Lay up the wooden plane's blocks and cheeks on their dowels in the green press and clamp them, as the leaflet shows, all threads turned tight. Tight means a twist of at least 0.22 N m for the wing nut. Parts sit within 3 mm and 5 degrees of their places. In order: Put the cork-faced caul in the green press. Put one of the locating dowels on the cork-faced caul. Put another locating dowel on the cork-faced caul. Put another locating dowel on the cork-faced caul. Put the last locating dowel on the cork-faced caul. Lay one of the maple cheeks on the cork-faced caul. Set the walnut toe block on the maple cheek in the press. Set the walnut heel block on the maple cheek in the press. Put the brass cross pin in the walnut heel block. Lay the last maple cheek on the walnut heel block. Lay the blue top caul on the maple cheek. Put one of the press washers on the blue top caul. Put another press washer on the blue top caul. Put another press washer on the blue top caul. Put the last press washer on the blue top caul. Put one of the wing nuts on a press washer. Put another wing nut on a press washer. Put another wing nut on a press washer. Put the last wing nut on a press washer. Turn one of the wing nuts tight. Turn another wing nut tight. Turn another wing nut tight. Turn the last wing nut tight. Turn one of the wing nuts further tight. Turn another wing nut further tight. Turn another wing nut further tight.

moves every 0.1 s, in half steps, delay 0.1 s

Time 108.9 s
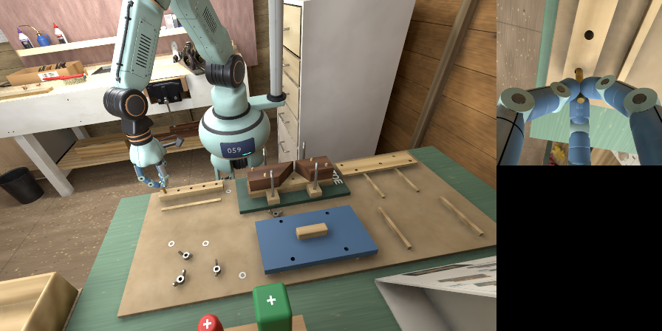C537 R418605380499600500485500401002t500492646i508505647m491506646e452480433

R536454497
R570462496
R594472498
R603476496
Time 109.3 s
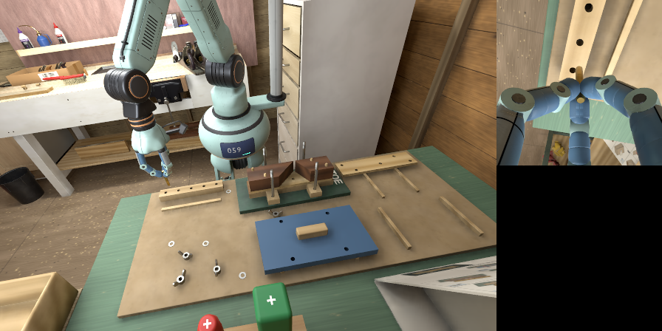C537 R428596380499600500485499401002t500492646i508505647m491506646e459476439

R606478496
R603480496
R606480496500500497500
R606478496
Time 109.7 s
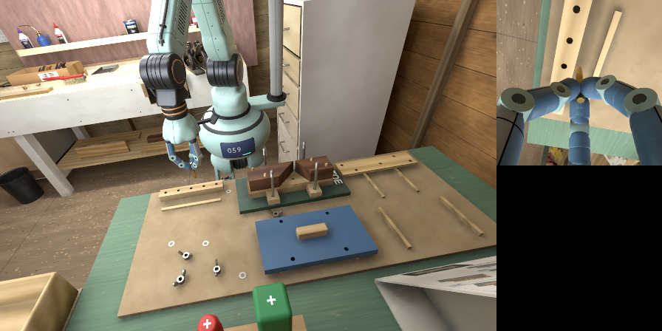C537 R451591379499600500485499401002t500492646i508505647m491506646e467473445

R605478495
R605480495
R606480496
R606478496
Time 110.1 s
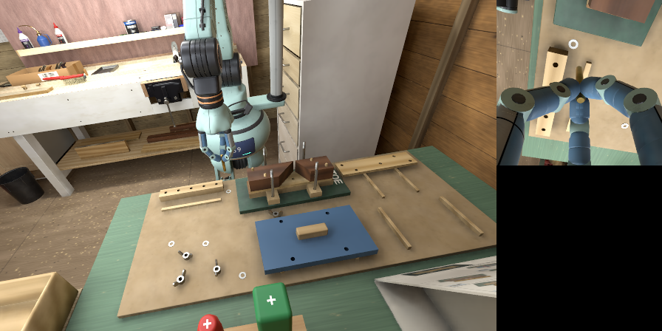C537 R471587379499600500485500401002t500492646i508505647m491506646e471472448

R606478496
R606480493
R605480495
R605482495
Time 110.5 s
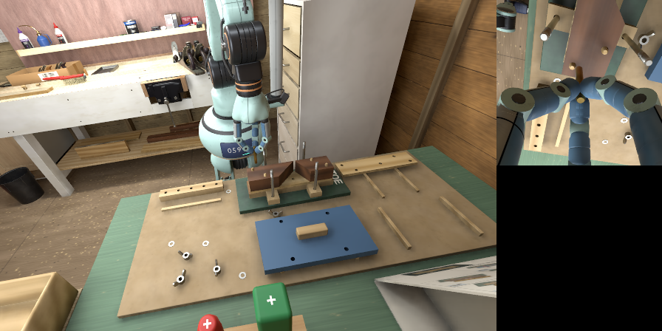C537 R497582378499600499485499401002t500492646i508505647m491506646e478472447

R596502496
R580528496
R549556495
R519574498
